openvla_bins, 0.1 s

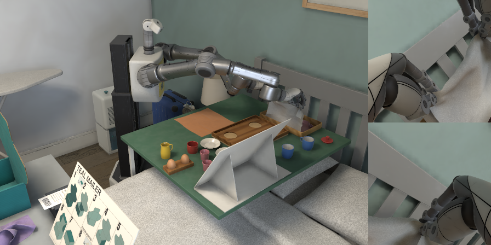R 606 -93 1896, 55 63 55, 77 -64 -4, 0, tips 17 43 134, 25 53 135, 9 53 136, -11 51 132. L 498 -131 2034, 47 74 49, -86 50 8, 0, tips 20 -56 129, 27 -66 137, 5 -58 134, -11 -56 131. Base. Camera 978, -1 -88 -47

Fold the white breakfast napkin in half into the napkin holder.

131 130 132 128 128 128 1 128 128 128 128 128 128 128 128 128 128 128 128 131 129 131 128 127 128 0 128 128 128 128 128 128 128 128 128 128 128 128 128 128 128
